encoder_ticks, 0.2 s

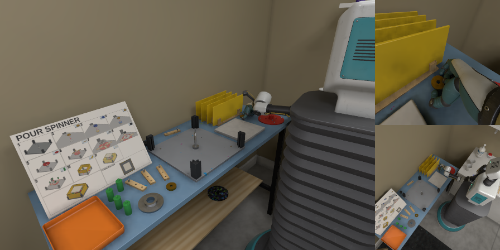R joints 7 8 76 -25 -46 90, 524 -347 -1, 47 19 -86, 39 -92 1, 31, tips 16 15 107, 16 78 108, 6 44 74, -10 40 66, -21 39 59. Torso joints 442. Base. Camera -27 832 573, 59 -68 -44, -77 -63 -5
2131,2134,2911,1766,1526,3077,31,16,15,107,16,78,108,6,44,74,-10,40,66,-21,39,59,442,0,0,2048

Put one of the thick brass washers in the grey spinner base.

2130,2134,2911,1765,1526,3077,15,17,26,106,17,66,108,6,44,74,-10,40,66,-22,39,60,442,0,0,2048
